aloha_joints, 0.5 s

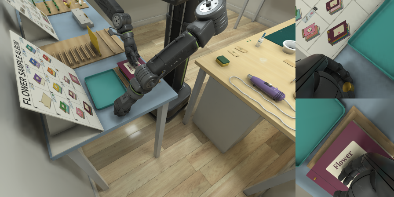R joints 83 11 -113 98 -120 28 27, 448 166 885, 22 95 -22, -5 -21 -98, 18, tips 13 24 105, 20 55 105, 5 55 106, -8 34 56, -18 33 50. L joints 78 44 -111 62 103 -23 -9, 640 314 812, 0 0 -100, -93 36 0, 11, tips 12 -26 104, 21 -50 105, 4 -50 105, -9 -36 47, -18 -35 42. Torso joints 730. Base. Camera 836 664 1368, -44 -46 -77, -73 68 1
[1.365, 0.776, -1.939, 1.074, 1.800, -0.407, -0.163, 0.14, 0.012, -0.026, 0.104, 0.021, -0.050, 0.105, 0.004, -0.050, 0.105, -0.009, -0.036, 0.047, -0.018, -0.035, 0.042, 1.446, 0.193, -1.980, 1.705, -2.100, 0.496, 0.476, 0.23, 0.013, 0.024, 0.105, 0.020, 0.055, 0.105, 0.005, 0.055, 0.106, -0.008, 0.034, 0.056, -0.018, 0.033, 0.050, 0.730, 0.000, 0.000, 0.000]

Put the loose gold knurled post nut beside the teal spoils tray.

[1.375, 0.844, -1.862, 1.149, 1.864, -0.492, -0.356, 0.31, 0.013, -0.021, 0.104, 0.020, -0.058, 0.105, 0.004, -0.058, 0.105, -0.009, -0.035, 0.051, -0.018, -0.034, 0.043, 1.431, 0.197, -1.979, 1.700, -2.121, 0.486, 0.481, 0.28, 0.013, 0.024, 0.105, 0.020, 0.055, 0.105, 0.005, 0.064, 0.106, -0.008, 0.034, 0.056, -0.018, 0.033, 0.049, 0.729, 0.000, 0.000, 0.000]
